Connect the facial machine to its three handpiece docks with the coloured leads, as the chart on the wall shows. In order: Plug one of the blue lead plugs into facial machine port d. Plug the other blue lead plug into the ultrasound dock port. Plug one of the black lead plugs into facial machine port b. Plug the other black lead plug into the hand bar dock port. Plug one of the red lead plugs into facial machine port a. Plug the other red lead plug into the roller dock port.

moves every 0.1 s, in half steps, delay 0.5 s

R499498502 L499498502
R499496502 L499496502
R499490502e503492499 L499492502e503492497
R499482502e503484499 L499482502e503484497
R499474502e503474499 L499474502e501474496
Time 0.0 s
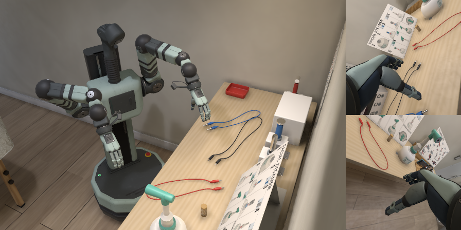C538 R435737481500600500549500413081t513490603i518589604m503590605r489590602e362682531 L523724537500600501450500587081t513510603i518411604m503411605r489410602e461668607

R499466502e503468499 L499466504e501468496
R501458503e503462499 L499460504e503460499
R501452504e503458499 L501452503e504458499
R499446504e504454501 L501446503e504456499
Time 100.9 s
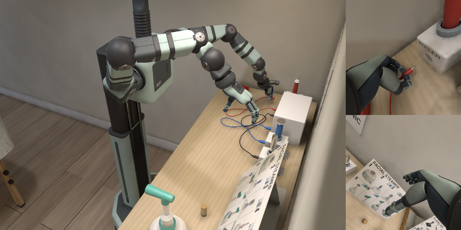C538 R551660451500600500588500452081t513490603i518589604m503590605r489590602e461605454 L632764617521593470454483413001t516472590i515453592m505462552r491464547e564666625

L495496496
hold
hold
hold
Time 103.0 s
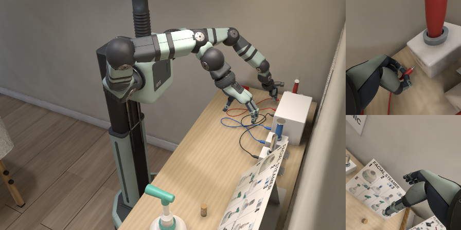C538 R551660451500600500588500452081t513490603i518589604m503590605r489590602e461605454 L638764612521593470454483413001t516472590i515453592m505462552r491463547e566669618

hold
L499496497
Lt501486493i503514490
Lt501484491i504516488
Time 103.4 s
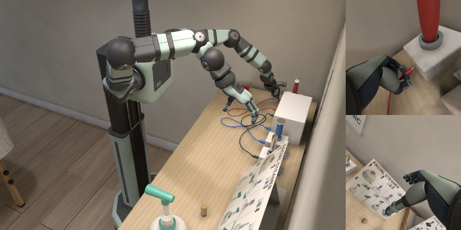C538 R551660451500600500588500452081t513490603i518589604m503590605r489590602e461605454 L640764612521593471454483413001t516472590i515453592m505462552r491463547e567670615

Lt502482489i505518485
Lt502478486i505521482
L503496499t503477485i506521481
L504496499
L508496496
L511496493
L513494488
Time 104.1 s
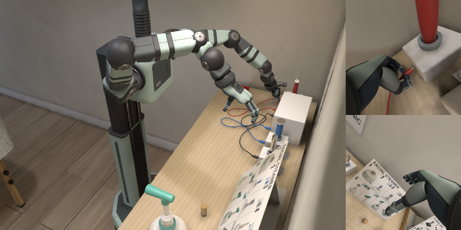C538 R551660452500600500588500452081t513490603i518589604m503590605r489590602e462605454 L640764611521593470454483413001t516471590i515453592m505462552r491463547e567670615

L513494488
L514494484
L515494482
L515494482
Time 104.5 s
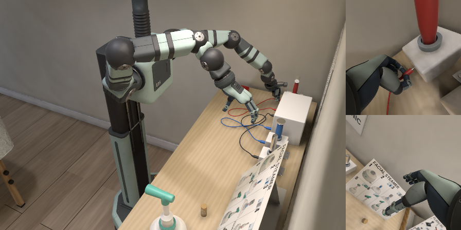C538 R551660451500600500588500452081t513490603i518589604m503590605r489590602e462605454 L641764611521593470454483413001t515471591i515453592m505462552r491463547e567671613

hold
hold
hold
L498496495
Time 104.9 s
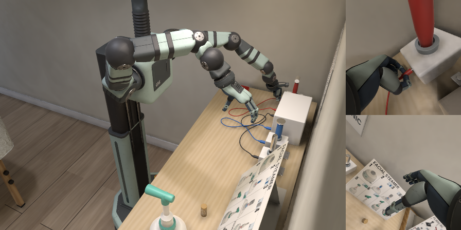C538 R551660452500600500588500453081t513490603i518589604m503590605r489590602e462605454 L642764611520594471455483413001t514471590i515453592m505462552r491463547e568672611

L489496500
L489496502
hold
hold
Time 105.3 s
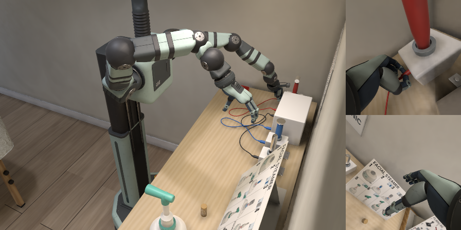C538 R551660452500600500588500453081t513490603i518589604m503590605r489590602e462605454 L643764610521594471455483412001t514471590i515453592m505462552r491463547e568672610

hold
L492494499t502483489i504518486
L494494498t500494497i501507496
Lt499500500i500499500
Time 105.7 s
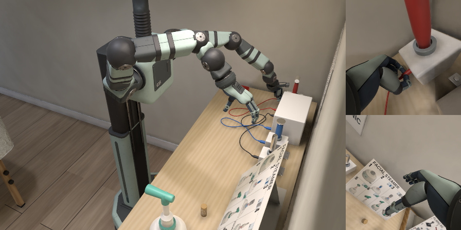C538 R551661451499600500588500452081t513490603i518589604m503590605r489590602e461605454 L643764610521593470454483413001t515471590i515453592m505462552r491463547e568671613

Lt500501500
L494494500
Lt500502500i500500499
Lt500504500i500498499
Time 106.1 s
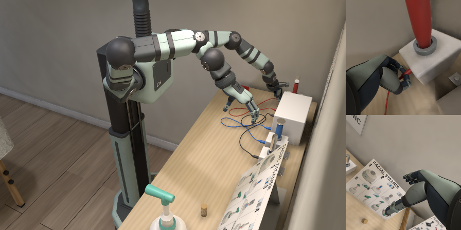C538 R551660451500600500588500452081t513490603i518589604m503590605r489590602e461605454 L643763610521593470454483413001t515471591i515453592m505462552r491463547e568671613

Lt499507501i499493499m500501503r500501502
Lt499507500i499490499m500500505r500502505
Lt499504500i499494500m500500506r500502506
L496494501t500501499i500498500m500500505r500501505
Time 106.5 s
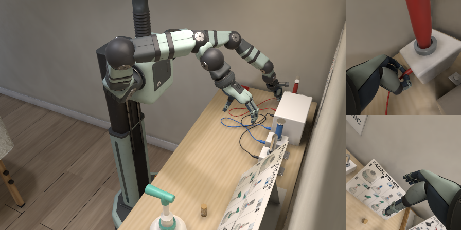C538 R551660451500600500588500452081t513490603i518589604m503590605r489590602e461605454 L642763610521593470454483413003t515472591i515451593m505462552r491463547e568670613

L485476505m500500505r500501504
L472452513501502498500
L459428519503504499500m500500502
L449412524505508498500
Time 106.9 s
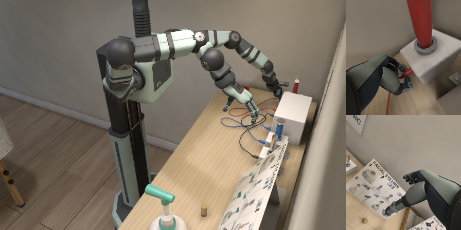C538 R551660451500600500588500452081t513490603i518589604m503590605r489590602e461605454 L642763610521593470454483413013t514479591i514443592m505463556r491465550e568670613

L439410527511518493500e446454597
L437416528517530489500e431470603
L447434523517530489500e436488583
L460454516513522492500e449504558
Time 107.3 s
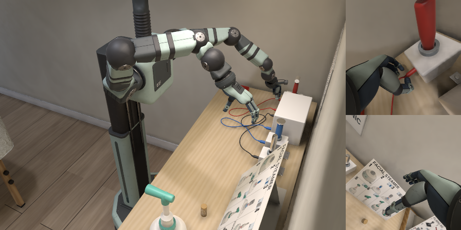C538 R551661451500600500588500452081t513490603i518589604m503590605r489590602e461605454 L639756612521593471453484413013t515479590i514443592m505463562r491466555e565662622

L478474507508512496500
L491488501503506499500
hold
L496498499
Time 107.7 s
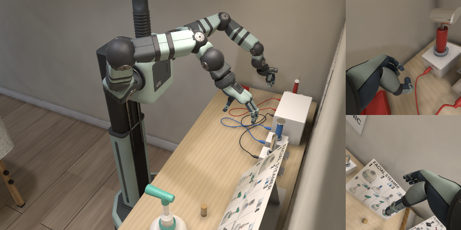C538 R551660452500600500588500453081t513490603i518589604m503590605r489590602e461605455 L627738618523594476440494420013t515479590i514443592m505463562r491466555e552654643

L496498501
hold
hold
hold
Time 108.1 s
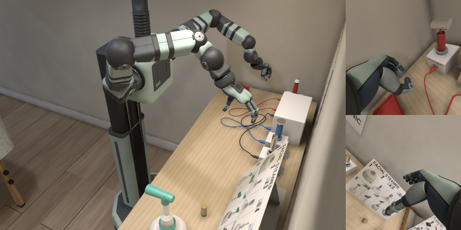C538 R551660451500600500588500452081t513490603i518589604m503590605r489590602e462605455 L623734620524595478433500426013t515479590i514443592m505463562r491466555e547656648

hold
hold
hold
hold
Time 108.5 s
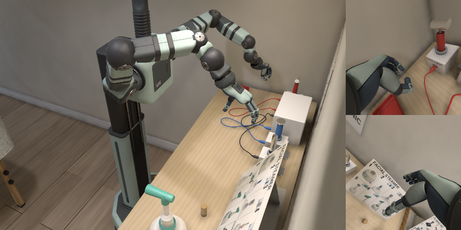C538 R551660452500600500588500452081t513490603i518589604m503590605r489590602e462605455 L623734620524595478433500426013t515479590i514443592m505463562r491466555e547656648

hold
hold
hold
hold
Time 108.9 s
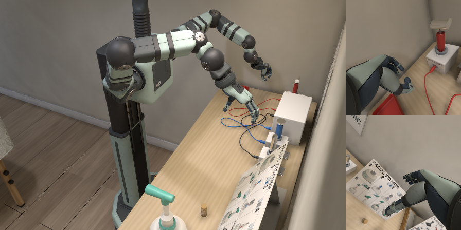C538 R551660451500600500588500452081t513490603i518589604m503590605r489590602e462605455 L623734620524595478433500426013t515479590i514443592m505463562r491466555e547656648

hold
hold
hold
hold
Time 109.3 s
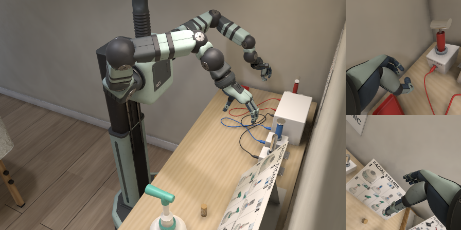C538 R551660451500600500588500452081t513490603i518589604m503590605r489590602e462605455 L623734620524595478433500426013t515479590i514443592m505463562r491466555e547656648

hold
hold
hold
hold
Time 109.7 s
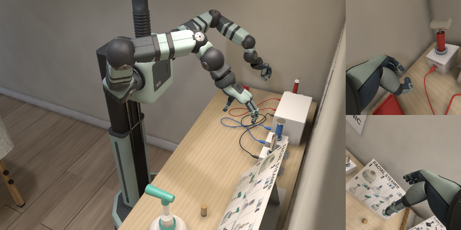C538 R551660451500600500588500452081t513490603i518589604m503590605r489590602e462605455 L623734620524595478433500426013t515479590i514443592m505463562r491466555e547656648

done
